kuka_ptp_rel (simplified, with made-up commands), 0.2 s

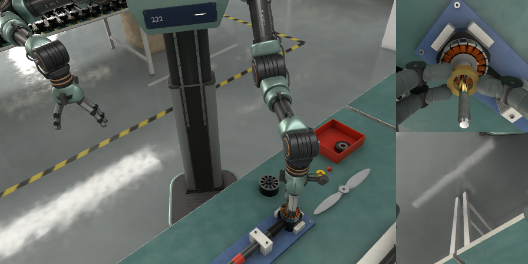R joints -19 80 136 69 -83 -45, 322 -352 294, 0 0 -100, 0 100 0, 126, tips 0 -75 146, 12 74 147, -12 74 147. L joints 27 4 62 3 -89 161, 560 271 97, 0 0 -100, 95 -30 0, 21, tips 0 21 130, 12 -17 131, -12 -16 131. Torso joints 889. Base. Camera 1121 47 868, -77 -3 -64, 4 99 -10

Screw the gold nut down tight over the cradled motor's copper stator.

R: PTP_REL {A1 0.06, A2 -0.13, A3 -0.06, A4 -0.02, A5 -0.11, A6 -0.09}
L: PTP_REL {A1 0.35, A2 -0.07, A3 -1.41, A4 -0.10, A5 0.92, A6 6.37}
L: GRIP(5.6)
